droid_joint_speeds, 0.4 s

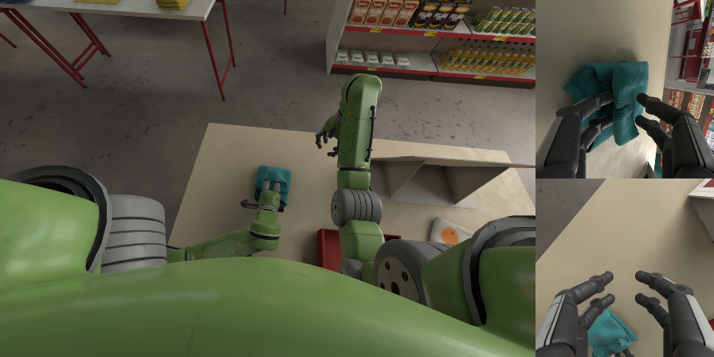R joints -1 -5 72 50 110 162 -120, 524 -181 109, 0 4 -100, -64 -77 -3, 30, tips 19 -23 147, 18 23 147, -18 23 146, -18 -23 147. L joints -67 -49 41 113 -14 -100 -88, 346 23 50, 76 0 -65, 65 -5 76, 31, tips 18 24 147, 18 -23 147, -18 -24 147, -18 24 147. Torso joints 665. Base. Camera 92 7 690, 42 5 -91, 11 -99 0

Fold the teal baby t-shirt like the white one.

[0.00, 0.00, 0.00, 0.00, 0.00, 0.00, 0.00, 0.76, 0.000, 0.000, 0.000, 0.000, 0.000, 0.000, 0.000, 0.000, 0.000, 0.000, 0.000, 0.000, -0.02, -0.01, 0.01, 0.01, 0.03, -0.03, 0.02, 0.76, 0.000, -0.003, -0.001, 0.000, 0.005, -0.001, 0.000, 0.002, 0.000, 0.000, -0.003, 0.000, 0.000, 0.000, 0.000, 0.000]
